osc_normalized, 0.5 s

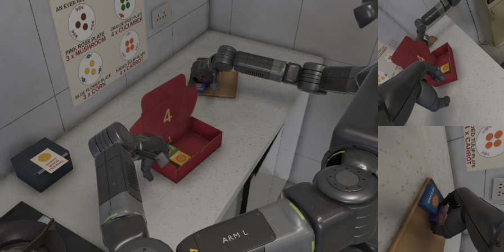R 686 -387 22, 17 -56 -81, 95 30 0, 29, tips 15 15 124, 15 74 125, 7 44 68, -10 40 61, -21 39 55. L 461 182 121, 2 -14 -99, -17 98 -14, 40, tips 15 -19 124, 24 -74 125, 6 -74 125, -10 -40 66, -21 -39 60. Base. Camera 14 676 777, 45 -65 -62, -82 -57 0

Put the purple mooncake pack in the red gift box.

[-0.077, 0.054, 0.502, 0.006, -0.009, 0.246, 0.71, 0.000, 0.000, 0.000, 0.000, 0.000, 0.000, 0.000, 0.000, -0.024, 0.001, 0.005, -0.026, -0.002, 0.007, -0.013, 0.000, 0.000, 0.000, 0.000, 0.000, 0.000, 0.17, 0.000, 0.000, 0.000, 0.000, 0.000, 0.000, 0.000, 0.000, 0.000, 0.000, 0.000, 0.000, 0.000, 0.000, 0.000, 0.000, 0.000, 0.000]
